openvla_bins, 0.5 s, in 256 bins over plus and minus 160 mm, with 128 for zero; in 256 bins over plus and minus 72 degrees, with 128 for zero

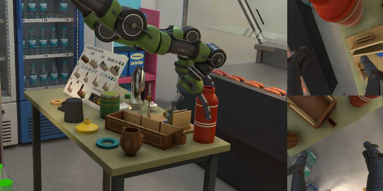R 163 72 1597, -5 96 28, 99 1 14, 126, tips 0 -75 146, 12 74 147, -12 74 147. L 224 -25 1869, 43 86 29, -90 43 5, 123, tips 0 71 146, 12 -69 147, -12 -69 147. Base. Camera 666, 5 -96 -28

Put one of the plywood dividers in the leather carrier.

128 128 128 128 128 128 255 128 128 128 128 128 128 128 128 128 119 130 135 127 158 144 208 128 121 129 128 134 129 128 134 129 128 128 128
